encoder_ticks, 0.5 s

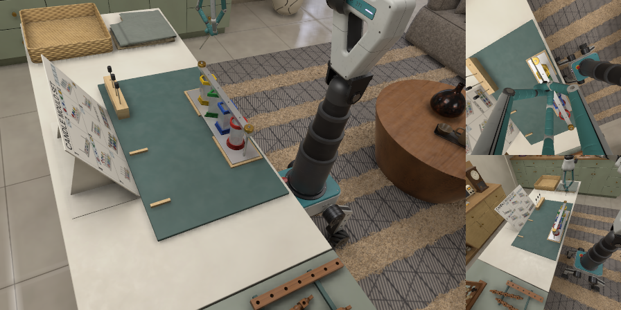R joints 95 67 -75 114 -81 106 106, 409 -268 1081, -1 1 -100, -54 84 1, 14, tips 0 7 193, -2 -16 190, 13 10 193. Torso joints 362. Base. Camera 881 711 1664, -37 -58 -73, -89 44 10
3125,2806,1194,3346,1125,3252,3256,14,0,7,193,-2,-16,190,13,10,193,362,0,0,2048

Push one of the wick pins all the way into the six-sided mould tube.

3121,2798,1198,3340,1126,3262,3139,36,0,20,189,-22,-12,184,25,-14,184,362,0,0,2048
